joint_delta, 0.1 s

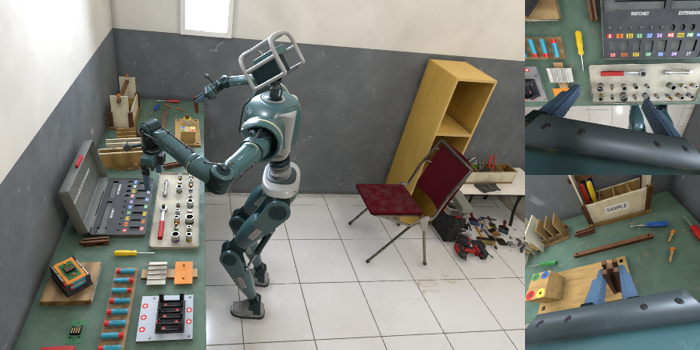R joints 52 87 -70 76 -39 32 -61, 514 -570 161, 77 24 -60, 28 -96 -2, 23. L joints 88 76 -71 100 93 -106 25, 414 421 273, 0 -1 -100, 1 -100 1, 110. Torso joints 416. Base. Camera -45 1578 1143, 4 -83 -56, -99 -12 11

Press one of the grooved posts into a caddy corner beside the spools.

R424464508415752503230477 B500500500
